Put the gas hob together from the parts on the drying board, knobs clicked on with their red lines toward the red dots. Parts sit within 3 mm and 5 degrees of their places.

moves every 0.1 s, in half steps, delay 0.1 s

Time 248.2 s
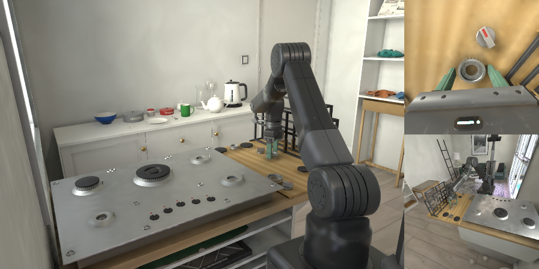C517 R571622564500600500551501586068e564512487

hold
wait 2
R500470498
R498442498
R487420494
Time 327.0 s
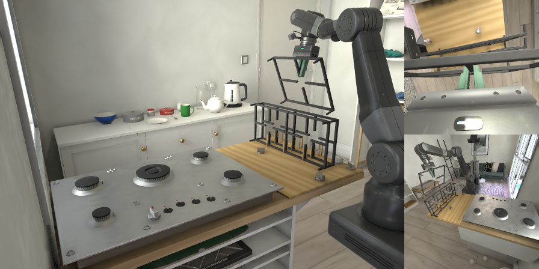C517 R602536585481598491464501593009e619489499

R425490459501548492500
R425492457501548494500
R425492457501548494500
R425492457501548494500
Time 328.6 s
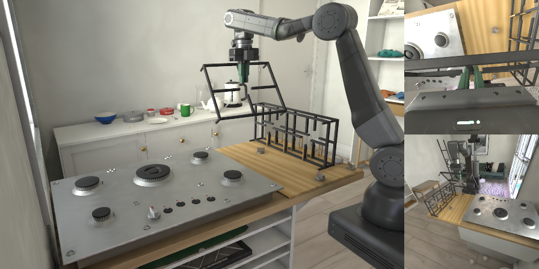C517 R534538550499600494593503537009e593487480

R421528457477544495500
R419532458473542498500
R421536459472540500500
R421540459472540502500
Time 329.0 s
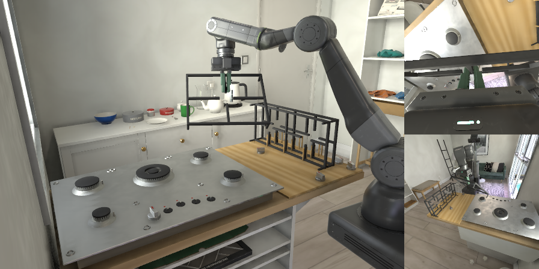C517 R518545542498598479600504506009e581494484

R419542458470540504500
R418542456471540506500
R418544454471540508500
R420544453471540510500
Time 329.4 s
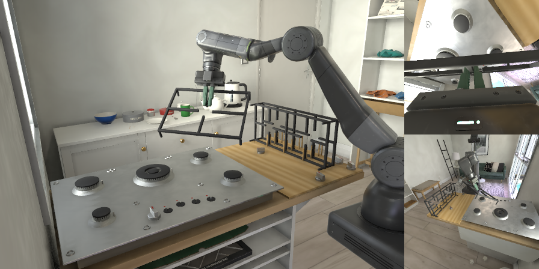C517 R497557531483590460595504469009e573501488

R422542453472540514500
R422542451472538516500
R424542451472538518500
R424544453475540520500
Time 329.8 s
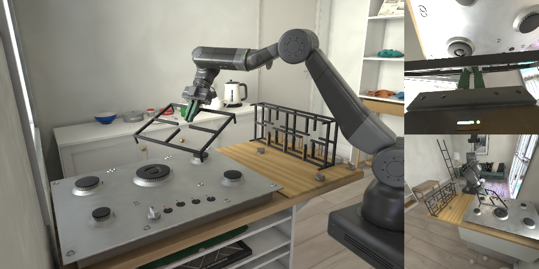C517 R478569521460578452580504440009e570502487

R424542453477540522500
R428544452477538522500
R435556459478532517500
R447564470484524515500
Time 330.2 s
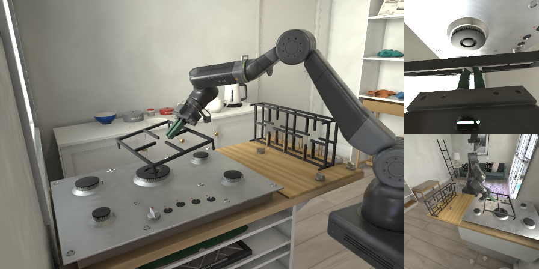C517 R461581510436563457557502418009e567503483

R464558479491512509500
R482542489
R495518497
hold
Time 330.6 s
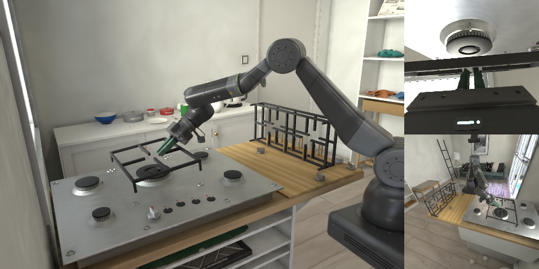C517 R453593506430559460550500413009e561509483

hold
hold
R502492500497502507500
hold
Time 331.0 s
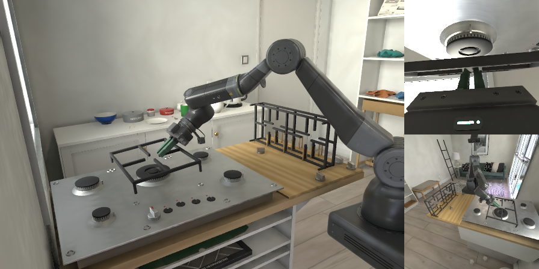C517 R453594506430559460550500413009e560509483

R504502501497500507500
R505522503496500511500
R505536503494500511500
R505532503495500507500
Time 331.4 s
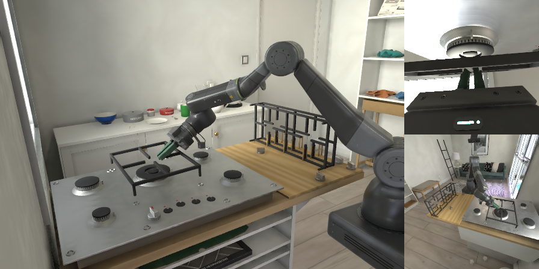C517 R453597506428556459549501413009e560511485

R504522501497500507500
R504516499
R504508497
hold
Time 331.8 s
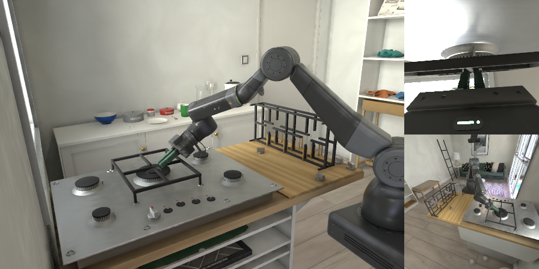C517 R453605507426553459549500413009e558515488

hold
hold
R502498500500500500515
hold
hold
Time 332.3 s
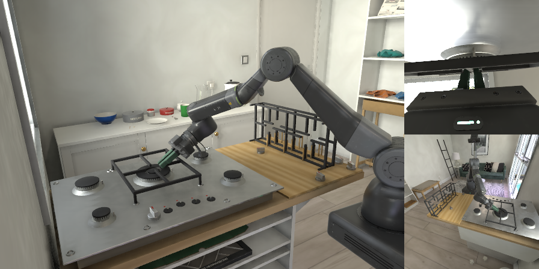C517 R453605507426553459549500413013e557515488

hold
R508498501502500498500
R517488506503500491500
R524480511506500487500
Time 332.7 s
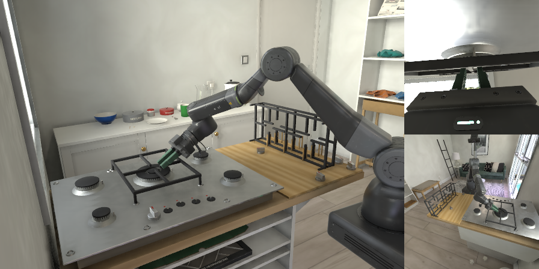C517 R454605507427554459549500413024e557515488

R526478512508500487500
R528470512508496489500
R532458513509488491500
R545452517511478490500
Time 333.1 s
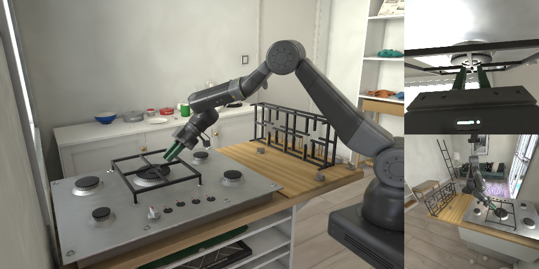C517 R459599510433563461551501414024e561510486

R567460526514466488500
R582468534516456485500
R586470535518454485500
R586470535520454485500
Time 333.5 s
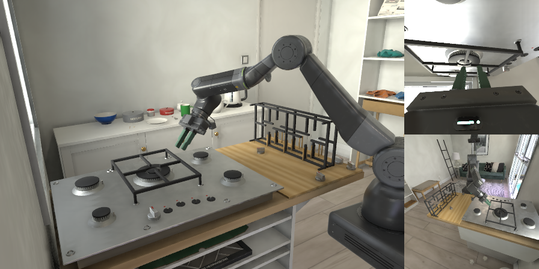C517 R474591516452573452573503431024e566507488

R587468537520452485500
R587470539520452487500
R587470539521454491500
R587468539521454493500
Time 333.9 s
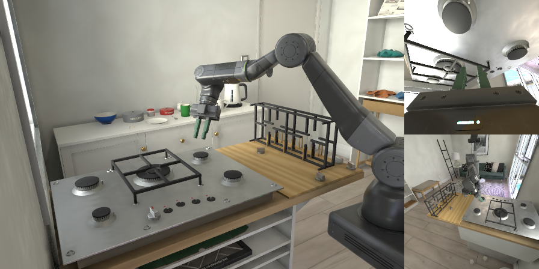C517 R492585525476585452592504461024e569505490

R585468542523452492500
R584468544523452494500
R583468542524452498500
R586470544524452500500
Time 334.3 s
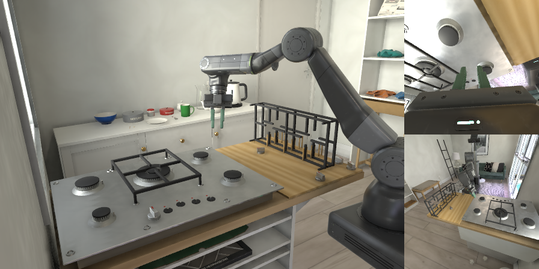C517 R510578535495593463600504496024e573502489

R586472546525454502500
R588478549525454504500
R591480551523452505500
R593484553523454507500
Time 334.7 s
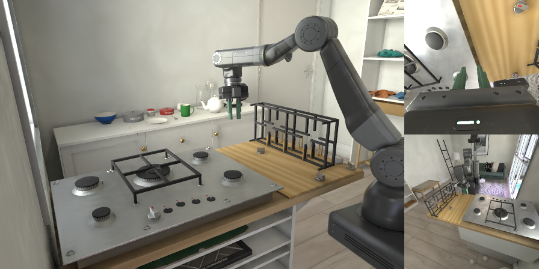C517 R529572545503598480595504531024e583494486

R595490554522454511500
R599492554520454513500
R597496554520456513500
R595498554518456513500
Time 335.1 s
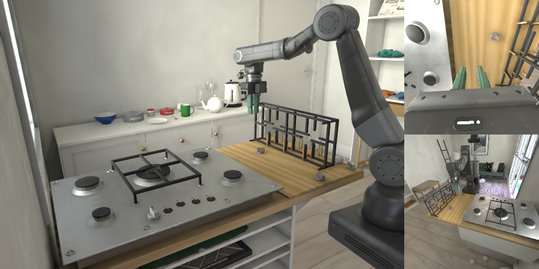C517 R550570558498600496578504563024e595487484

R595498552517456516500
R597498552515456518500
R597496550513456518500
R593496551511456519500
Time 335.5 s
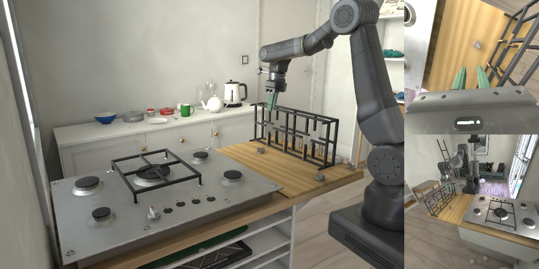C517 R571570570484599505552504585024e607483483

R592498549511456521500
R592498547509456521500
R592496547507456521500
R583502542505456521500
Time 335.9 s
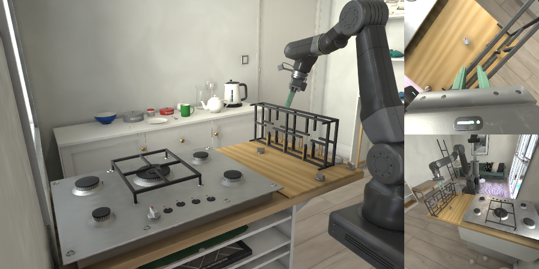C517 R591570581467594504521503598024e617484490

R572512534504454524500
R552522522502454524500
R532532511499454522500
R514540500497454523500
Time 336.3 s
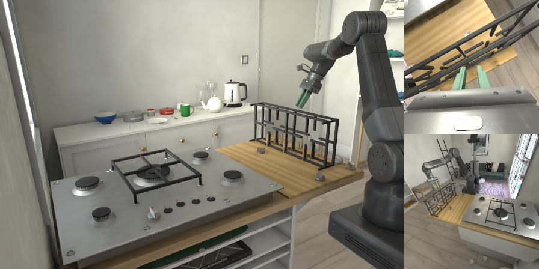C517 R605574588452587491486502599024e625491503

R503546493495456523500
R499542490495460519500
R499532490496470515500
R497520492497482509500
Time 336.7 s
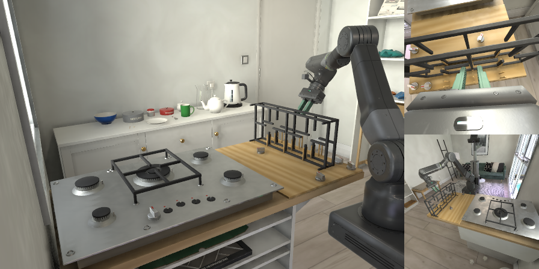C517 R606583588445578471455501589024e628501517

R499506496499492504500
hold
R499498496
hold
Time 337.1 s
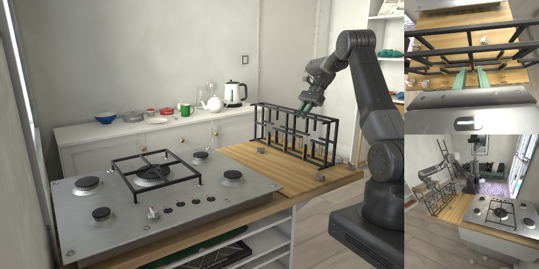C517 R606585587444576468450500587024e629504520

R491506495
R480520489
R473532482
R471534482
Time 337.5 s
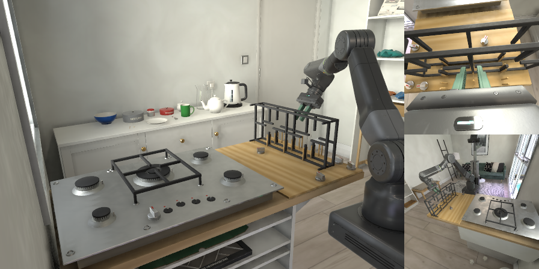C517 R604588586444576467450500587024e628504520

R473532484
R478530485
R484520488
R493508493
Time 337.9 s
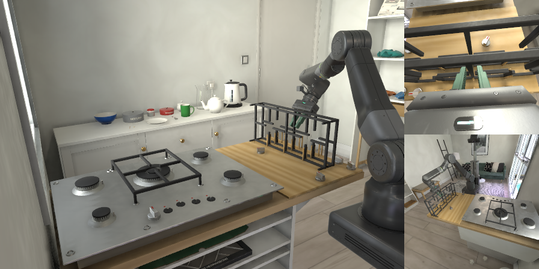C517 R598595583444576468450500587024e625504520

R497500496
hold
R500498498500500500476
hold
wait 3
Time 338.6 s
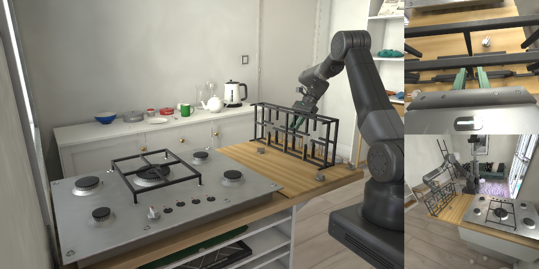C517 R598596583444576467450500587024e624505520

hold
hold
hold
R500468498
R500436498
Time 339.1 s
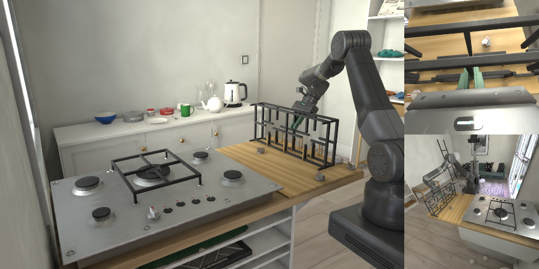C517 R598596583444576468451500587009e624504520

R500400498502500500500
R502380498506500499500
R500376498510500488500
R497382496515500478500
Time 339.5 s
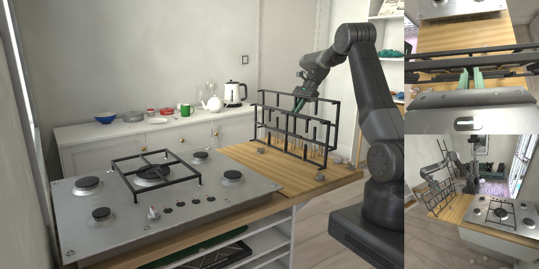C517 R598576583446578469451501587009e625499514

R493386495518500473500
R491388493520500473500
R475396484516508473500
R455412470515516476500
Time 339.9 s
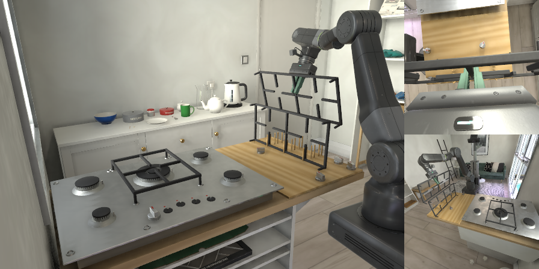C517 R596553582465592480452501588009e621490502

R431442456509526482500
R415470444506532489500
R410486441503534491500
R410490441501534494500
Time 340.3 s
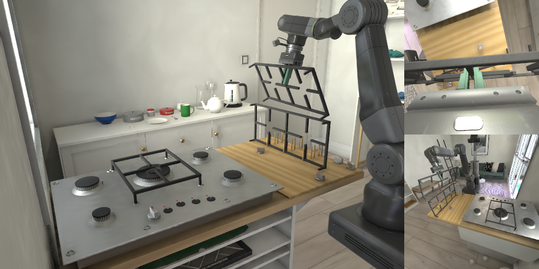C517 R580544572475596492474501596009e615483487

R412490440501534494500
R412490440501534494500
R412488440501534494500
R412490440501536494500
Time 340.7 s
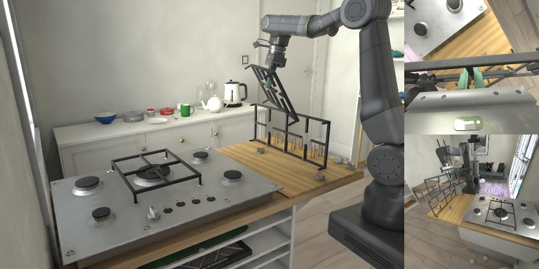C517 R560544559479598499502501600009e611480476

R412490440499536494500
R412490440499534492500
R412490440499534492500
R412490440497534494500
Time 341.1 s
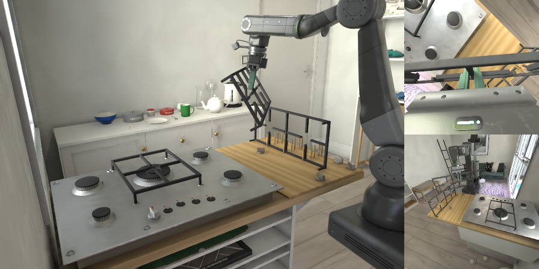C517 R540544546485599504531501595009e606480470

R412490442497536494500
R412494442497536492500
R412498442495536493500
R412502442491538491500
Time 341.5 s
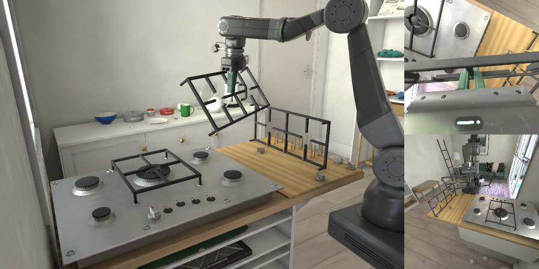C517 R520544533492600505558501581009e595482468

R415506444488540490500
R415514444486542490500
R415518446482542491500
R417520448480542489500
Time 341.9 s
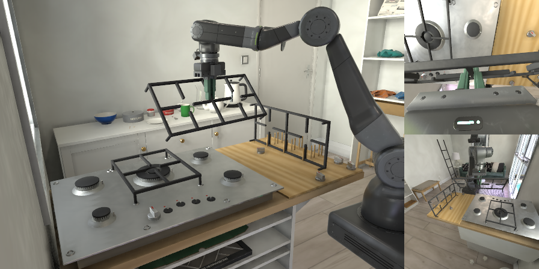C517 R500548521499600497582502557009e579490469

R420524449480542489500
R421526447478542491500
R423524447477542493500
R423524449477540495500
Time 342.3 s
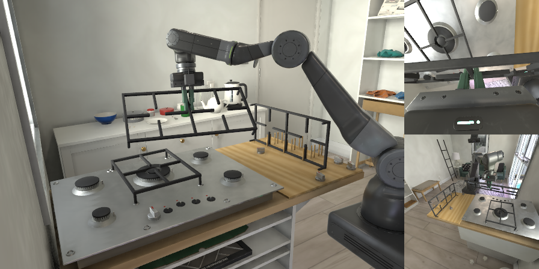C517 R483555510503598483596503529009e561504472

R423526449477540497500
R423526449476542500500
R423524449474542502500
R425524449474542504500
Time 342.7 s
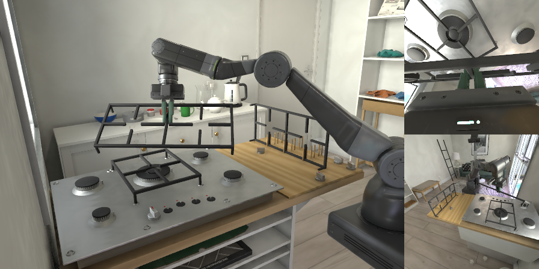C517 R462563497494593465599503490009e549517473

R425524449475540506500
R425522447475540508500
R425522447475542512500
R427524444478542513500
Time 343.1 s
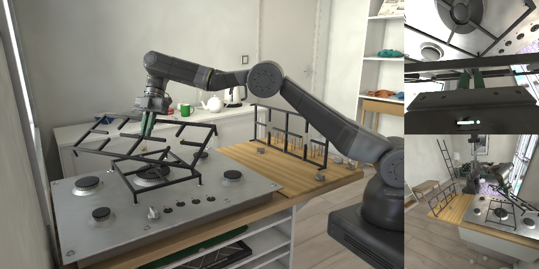C517 R446570487479587455592502460009e544524472

R427520446478540515500
R425522445478540517500
R425524447478542517500
R427524448480540517500
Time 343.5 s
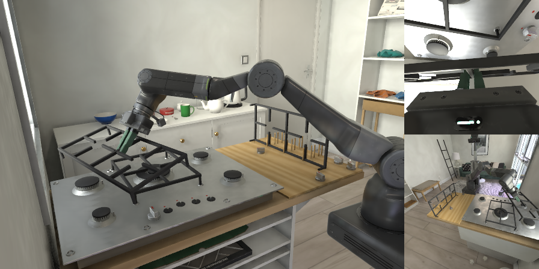C517 R426580473451575456569503428009e543523466

R434536453484532517500
R446550462488522514500
R464548475491512509500
R480534489
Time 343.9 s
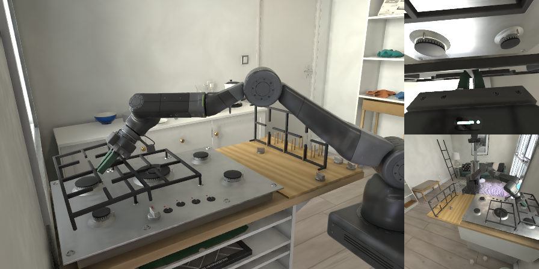C517 R412592462436567463550500413009e538527459

R494510499
R501492504
hold
hold
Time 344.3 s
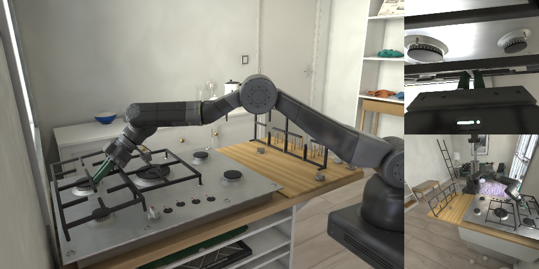C517 R410596462435566463549500413009e536532458

R504490501497500505500
hold
R504500501497500509500
R504518501494502513500
